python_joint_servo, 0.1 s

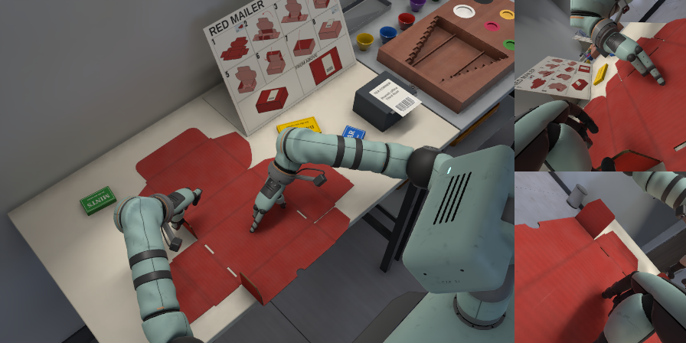R joints 56 31 -38 82 104 -88 -20, 523 -53 11, 1 1 -100, 3 100 1, 61, tips 12 -12 103, 12 86 105, 5 37 61. L joints 64 30 -29 63 107 -83 -29, 628 90 69, 10 -16 -98, -23 96 -17, 22, tips 13 -16 89, 13 -65 91, 5 -37 62. Torso joints 212. Base. Camera 33 432 1116, 44 -41 -80, -69 -72 -1
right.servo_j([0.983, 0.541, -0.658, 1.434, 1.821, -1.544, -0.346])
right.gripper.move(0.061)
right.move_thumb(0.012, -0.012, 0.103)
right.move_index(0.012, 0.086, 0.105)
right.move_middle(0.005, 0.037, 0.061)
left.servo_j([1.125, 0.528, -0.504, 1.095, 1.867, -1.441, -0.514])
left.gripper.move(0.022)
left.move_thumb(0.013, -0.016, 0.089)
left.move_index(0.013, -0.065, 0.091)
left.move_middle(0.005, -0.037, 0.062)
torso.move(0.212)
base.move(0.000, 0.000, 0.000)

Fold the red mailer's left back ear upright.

right.servo_j([0.982, 0.530, -0.665, 1.412, 1.812, -1.543, -0.356])
right.gripper.move(0.045)
right.move_thumb(0.012, -0.008, 0.104)
right.move_index(0.013, 0.086, 0.104)
right.move_middle(0.005, 0.037, 0.060)
left.servo_j([1.133, 0.477, -0.520, 1.064, 1.824, -1.398, -0.522])
left.gripper.move(0.024)
left.move_thumb(0.016, -0.015, 0.090)
left.move_index(0.013, -0.066, 0.092)
left.move_middle(0.005, -0.036, 0.063)
torso.move(0.211)
